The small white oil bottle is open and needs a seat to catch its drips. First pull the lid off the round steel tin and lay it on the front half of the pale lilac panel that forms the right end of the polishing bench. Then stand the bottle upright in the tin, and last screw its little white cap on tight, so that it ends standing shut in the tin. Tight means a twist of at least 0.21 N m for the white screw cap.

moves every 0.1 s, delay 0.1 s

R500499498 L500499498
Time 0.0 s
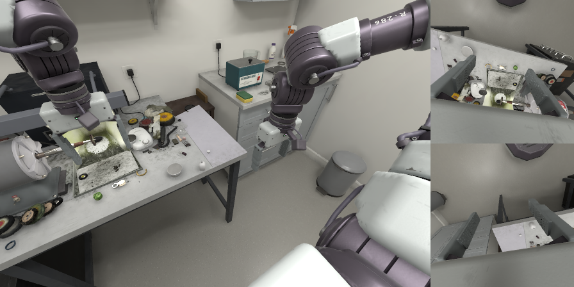C542 R540603338500600500414500449104e587502309 L427582326500600500414500449104e415505265

R500499499
R501499500
R502499502501499502500
R504499503501498504500
R507499505501497505500 L500500498
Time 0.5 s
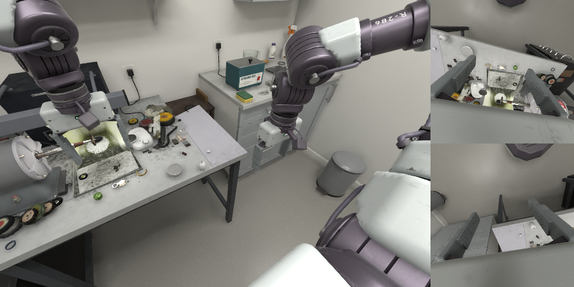C542 R541603339498600500414499448104e590504308 L428582326500600500414500449104e416505265

R509499506501496506500
R510500508501495507500e519513493
R510502509502493508500e521516492
R510504509502492509500e524521492
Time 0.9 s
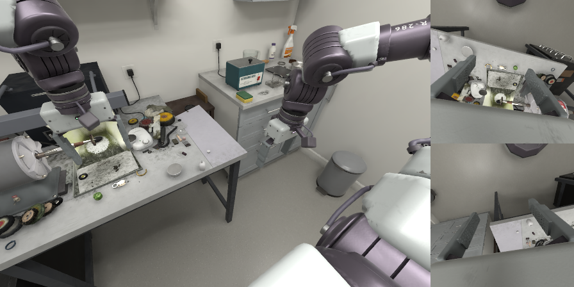C542 R544604342489599501418491443104e599509304 L427583326500600500414500449104e415505265

R509507509503491511500
R508510509503489512500
R505514508504487513500
R501518508505485513500e521542498
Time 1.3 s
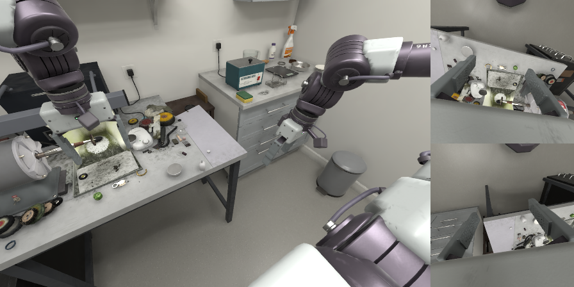C542 R548607346472596502430481431104e610523301 L427582326500600500414500449104e415505265

R495521508506482514500e518548502
R488524508507480515500e513553506
R480526507509478515500e508555509
R471528505511475515500e501556514
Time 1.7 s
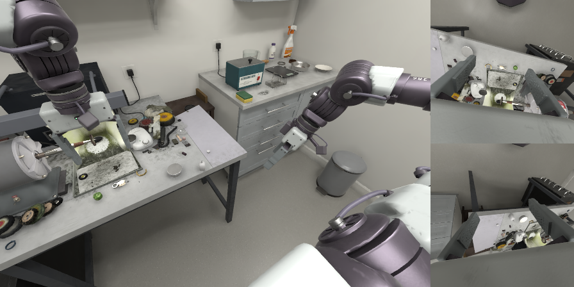C542 R545617350452588499455475414104e616543302 L427582326500600500414500449104e415505265

R461528505513472515500
R453526504514470515500e483555525
R445524502516468515500e475550528
R437518502519466515500e466542533
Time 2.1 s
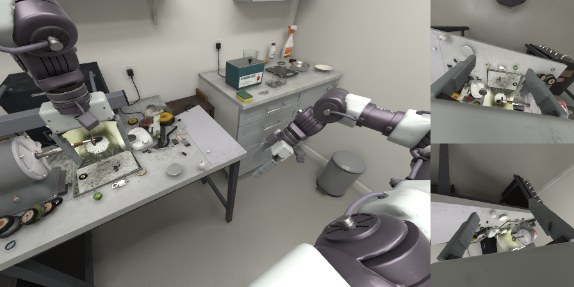C542 R528628353436576491498487401104e610565311 L427583326500600500414500449104e415505265

R433516499521465514500e458536538
R431510498523464513500e452525538
R429505496526462512500e446515539
R430500495528461511500e442506537
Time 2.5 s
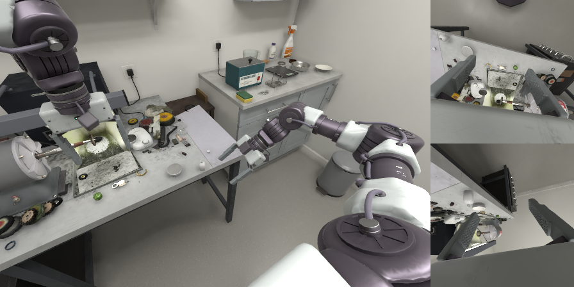C542 R501635353430567477547520414104e591576326 L427583325500600500414500449104e415505265

R435497495529461509500e439496535
R441495495529461508500e437486532
R448494496529462506500e438478527
R456495496530462504500e440472522
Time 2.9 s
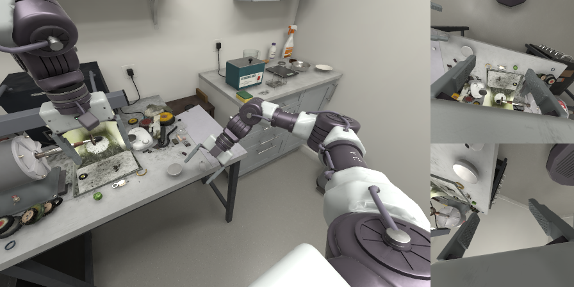C542 R475634351437570466577554466104e567571339 L428582325500600500414500449104e416505265

R465497498529462501500e440469515
R476500501527464498500e443467511
R485502504526465496500e448466507
R494503508524467494500e453468502
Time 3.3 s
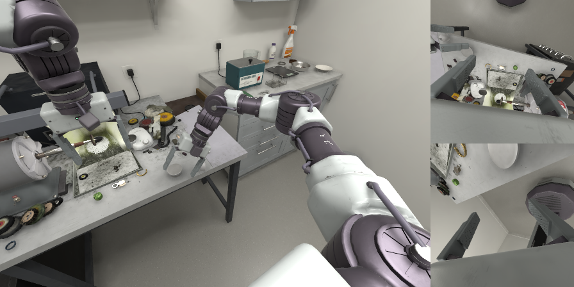C542 R462634351455583467578555531104e545558344 L428583325500600500414500449104e416505265

R501501512522468493500e456469498
R506499514520471491500e459472495
R509497517518474490500e462473493
R510495518516477490500e467476492
